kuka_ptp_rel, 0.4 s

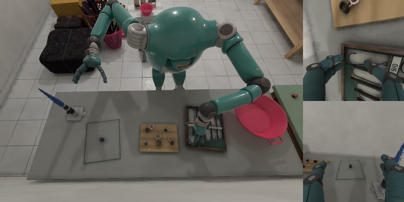R joints -56 27 66 144 156 -14 8, 266 -501 985, 99 -6 -14, -4 -99 12, 126, tips 0 -75 146, 12 74 147, -12 74 147. L joints 101 44 -68 99 60 -81 66, 581 28 780, 37 -9 -93, -91 19 -38, 50, tips 0 34 146, 12 -33 146, -12 -33 147. Torso joints 355. Base. Camera 700 -221 1567, -43 4 -90, 10 99 -1

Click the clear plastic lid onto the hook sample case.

R: PTP_REL {A1 0.03, A2 -0.04, A3 0.00, A4 -0.04, A5 0.00, A6 -0.08, A7 -0.01}
L: PTP_REL {A1 -0.27, A2 0.83, A3 0.22, A4 0.42, A5 0.16, A6 0.15, A7 -0.43}
L: GRIP(49.9)
